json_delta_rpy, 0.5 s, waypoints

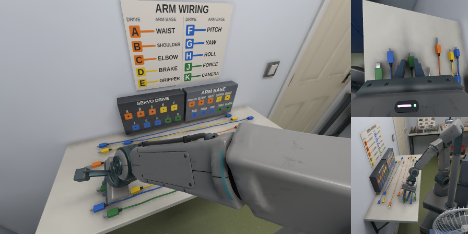R 212 403 24, 8 58 -81, 84 40 37, 23. Base. Head 6 36. Camera 11 159 464, 81 9 -58, 11 -99 0

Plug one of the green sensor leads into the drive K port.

{"arm": {"position": {"x": 7.5, "y": 4.8, "z": -2.0}, "rotation": {"roll": -0.1, "pitch": 0.1, "yaw": -0.6}}, "base": {"forward": -0.1, "left": 0.0, "turn_left": 0.0}}
